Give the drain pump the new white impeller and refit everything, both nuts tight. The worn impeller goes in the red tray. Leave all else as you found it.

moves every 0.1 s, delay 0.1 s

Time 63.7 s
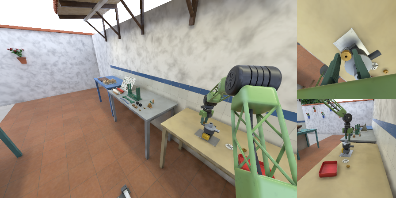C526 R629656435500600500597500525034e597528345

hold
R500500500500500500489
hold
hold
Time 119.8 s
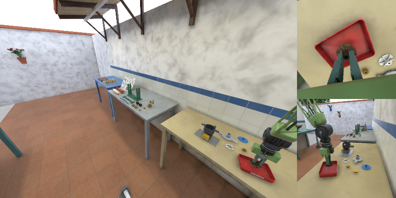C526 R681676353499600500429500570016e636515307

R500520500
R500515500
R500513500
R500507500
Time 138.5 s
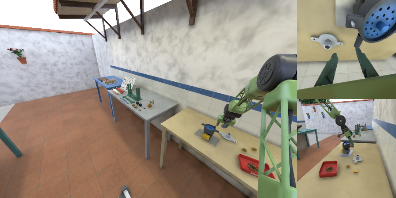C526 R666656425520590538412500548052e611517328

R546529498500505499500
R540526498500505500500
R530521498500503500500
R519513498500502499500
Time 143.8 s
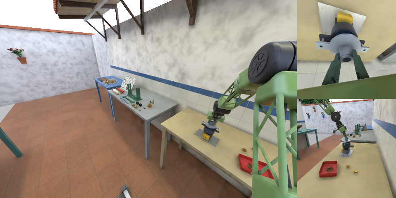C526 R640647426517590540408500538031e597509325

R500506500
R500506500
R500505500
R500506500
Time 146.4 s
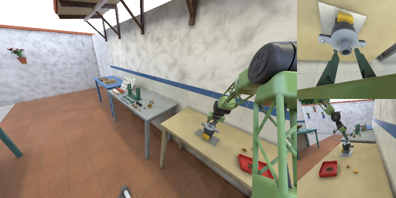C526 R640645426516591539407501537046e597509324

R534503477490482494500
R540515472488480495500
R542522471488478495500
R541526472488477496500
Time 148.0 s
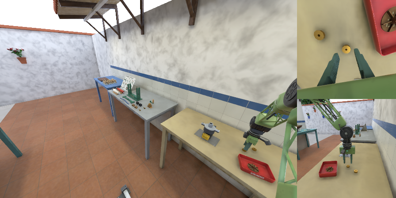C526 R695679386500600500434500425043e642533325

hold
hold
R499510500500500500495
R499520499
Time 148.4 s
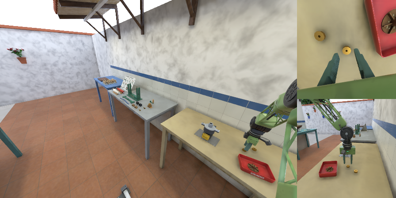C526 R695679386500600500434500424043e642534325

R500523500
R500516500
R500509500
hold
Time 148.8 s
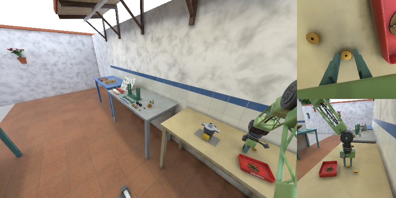C526 R695687386500600500435500424038e644538327

hold
R500499500500500500485
hold
hold
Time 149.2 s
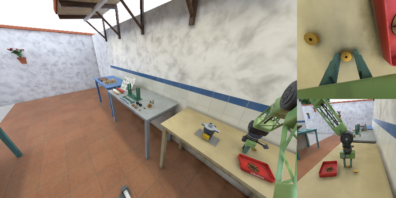C526 R695687386500600500435500424038e645538328

hold
hold
hold
R500495500500500500496
R499489501500498500500
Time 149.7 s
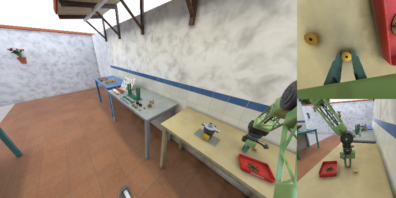C526 R695687386500600500435500424025e645538328

R493481504500491500500
R485476509500481500500
R474471514500472500500
R467468517500467500500
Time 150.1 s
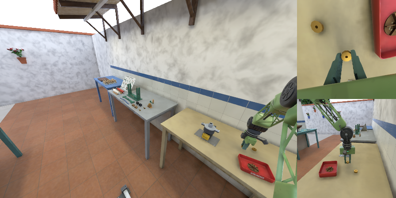C526 R691679389500600500450500413025e641534326

R463467519500464500500
R463468520500463500500
R462470521500463501500
R461471521500463501500
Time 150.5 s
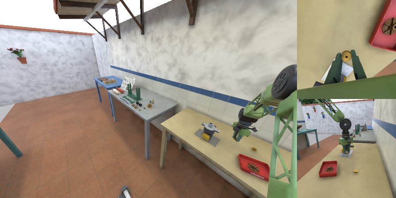C526 R676665397500600500501500400025e628525327

R460473521500463500500
R460475522500464500500
R461479521500465500500
R464486520500468501500
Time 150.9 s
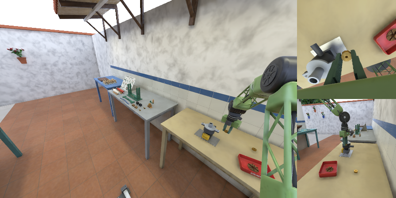C526 R659654406500600500553500415025e615519327

R473495515500476501500
R484504509500484500500
R493506503500492500500
hold
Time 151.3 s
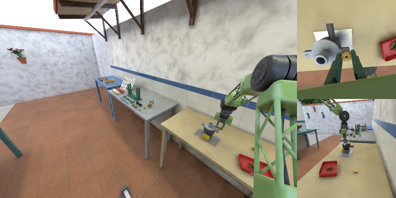C526 R649653412500600500577500436025e608518330

R500500500
hold
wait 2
R500501500
R500504500
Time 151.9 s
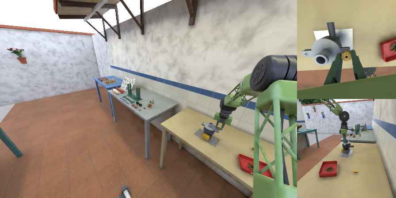C526 R648653412500600500577500437025e608518330

R500505500500499500500
R500505500
R500504500
R500505500
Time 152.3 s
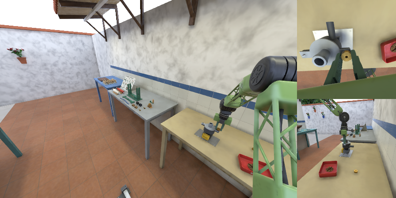C526 R648655412500600500578500437025e608519331

hold
hold
R500504500500517500500
R500505500500534500500
R500505500500541500500
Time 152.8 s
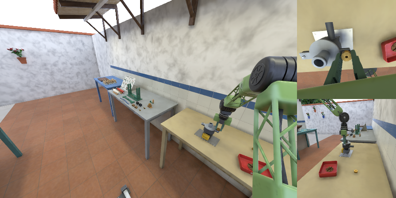C526 R648655412500600500572500431025e608519332

R500505500500542500500
R500505500500542500500
R500505500500542500500
R500505501500542500500
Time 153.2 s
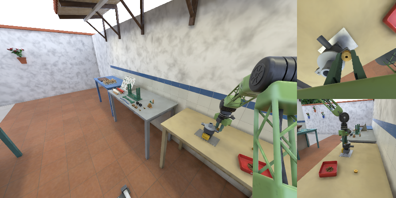C526 R648655412500600500520500402025e608519332

R500505501500542500500
R500505501500542500500
R500505501500542500500
R500505501500542500500
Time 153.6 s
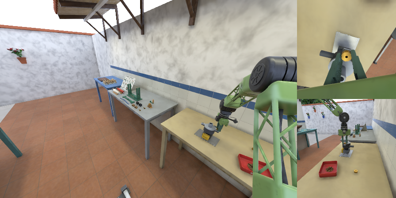C526 R648655412500600500460500408025e609519332

R500505501500542500500
R500505501500542500500
R500505501500542500500
R500505501500541500500
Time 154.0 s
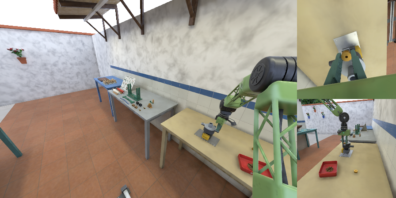C526 R648655412500600500415500447025e609519332

R500505501500541500500
R500505501500542500500
R500505501500542500500
R500505501500542500500
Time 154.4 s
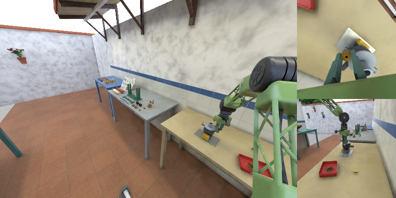C526 R648655412500600500400500505025e609519332

R500505501500542500500
R501505501500542500500
R501505501500542500500
R501505501500542500500
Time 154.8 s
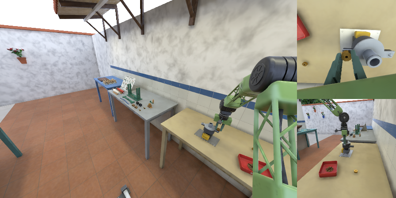C526 R648655412500600500421500561025e609519332

R500505501500542500500
R501505501500542500500
R501505501500542500500
R501505501500542500500
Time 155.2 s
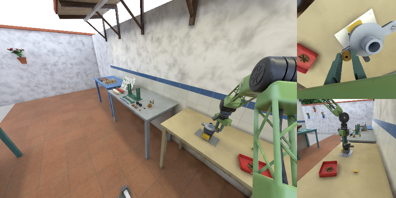C526 R648655412500600500470500595025e609519332

R501505501500542500500
R501505501500542500500
R501505501500542500500
R501505500500542500500
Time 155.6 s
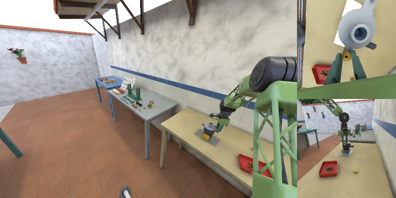C526 R648655412500600500530500595025e609519332

R501505500500541500500
R501505500500541500500
R501505500500542500500
R501505500500542500500
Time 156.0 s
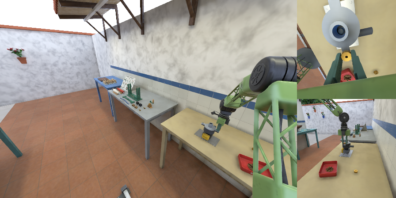C526 R648655412500600500579500562025e609519332

R501505500500542500500
R500505500500542500500
R500505500500539500500
R500505500500529500500
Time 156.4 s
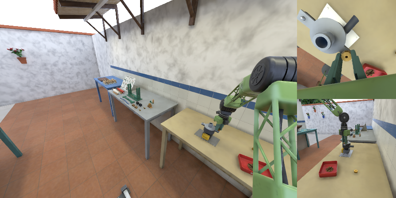C526 R648655412500600500600500506025e609519331

R501506500499517500510
R501505500499508500509
hold
R500501500
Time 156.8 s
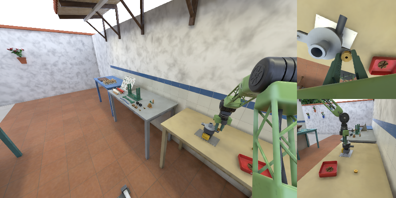C526 R648656412500600499597500477034e609520332

R499499500501495500500
R500498500500479500500
R500495499500465500500
R500497500500459500500
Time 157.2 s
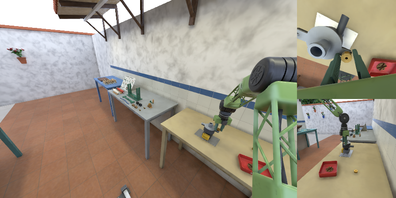C526 R648656412500600500599500489034e609520332

R500499500500459500500
R500500501500459500500
R500500500500458500500
R500500500500458500500
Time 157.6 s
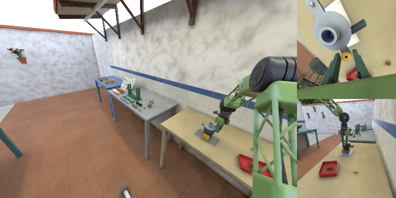C526 R648655412500600500588500547034e608519331

R500500500500458500500
R500500500500458500500
R500500500500458500500
R500500500500459500500
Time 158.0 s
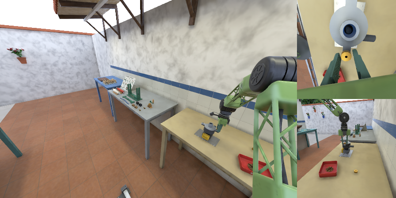C526 R648655412500600500544500590034e608519331

R500500500500459500500
R500500500500458500500
R500500500500458500500
R500500500500458500500
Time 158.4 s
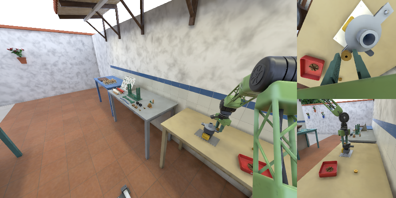C526 R648655412500600500484500599034e608519331

R500500500500458500500
R500500500500458500500
R500500500500459500500
R500500500500459500500
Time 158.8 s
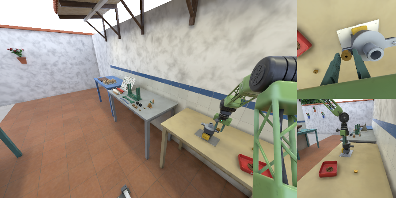C526 R648655412500600500430500571034e608519331

R500500500500458500500
R500500500500458500500
R500500500500458500500
R500501500500458500500
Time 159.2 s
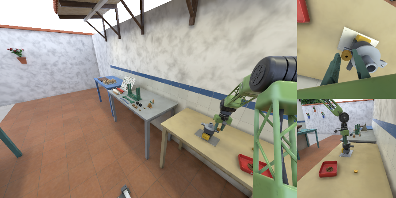C526 R648655412500600500402500517034e608519331

R500500500500459500500
R500500500500459500500
R500500500500458499500
R500500500500458499500
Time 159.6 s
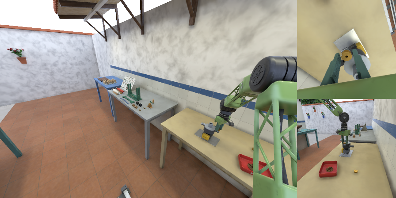C526 R648655412499600500409500458034e609519331

R500500500500458500500
R500500500500458500500
R500500500500459500500
R499500500500459500500
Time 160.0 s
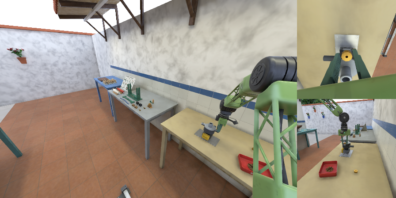C526 R648655412500600500451500413034e608519331

R500500500500458500500
R500500500500458500500
R500500500500458500500
R500501500500462500500
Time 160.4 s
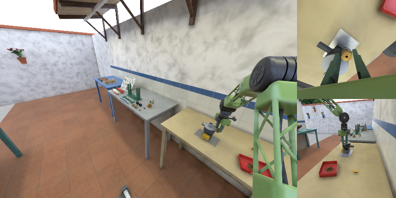C526 R648655412500600500510500401034e608519331

R500500500500472500500
R500500500500483500488
R500500500
hold
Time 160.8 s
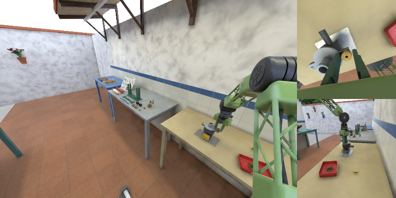C526 R648655412500600500551500414034e608519331

R500500500500500500500
hold
hold
R500500500500517500500
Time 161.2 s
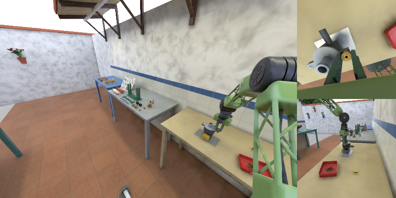C526 R648655412500600500552500415025e608519331

R500500500500534500500
R500500500500542500500
R500500500500542500500
R500499500500542500500
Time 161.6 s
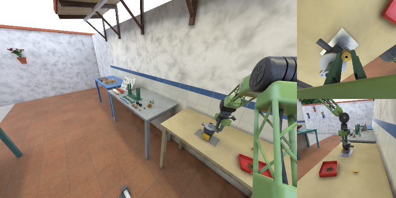C526 R648655412500600500507500400025e608519331

R500500500500542500500
R500500500500542500500
R500500500500542500500
R500499500500541500500
